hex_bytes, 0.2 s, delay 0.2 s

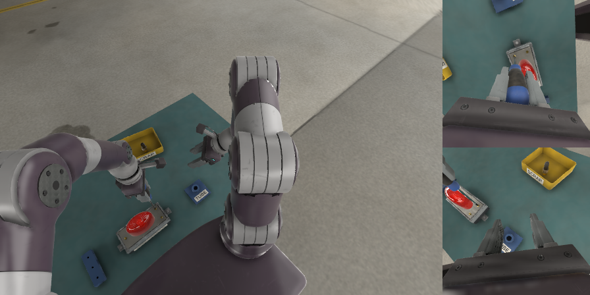R -102 676 428, -73 69 4, 5 0 100, 50. L -248 662 284, 4 100 -2, 19 -2 -98, 30. Base. Camera 854, 0 82 58, 100 0 0

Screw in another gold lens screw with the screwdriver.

8008008008008008007697FD7ED80184883826DC72800800800
